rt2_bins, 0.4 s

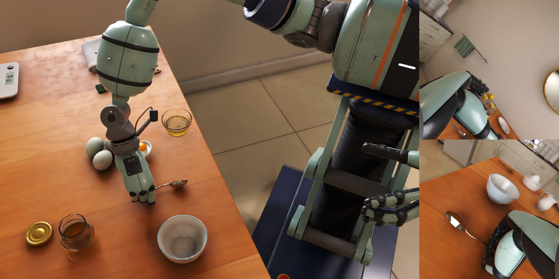R 456 -452 757, -7 -4 -100, 68 73 -8, 0, tips 19 39 106, 19 51 107, 6 45 62, -10 43 56. L 445 -18 1071, 19 -97 -14, -98 -19 -3, 96, tips 15 12 123, 21 -106 124, 4 -106 125, -13 -107 122. Camera 885 -87 1560, -61 -28 -74, -42 91 0

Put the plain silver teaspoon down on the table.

0 128 128 125 128 128 128 254 128 128 128 128 128 128 128 128 128 128 128 128 128 128 128 128 128 128 0 128 128 128 128 128 128 128 128 128 128 128 128
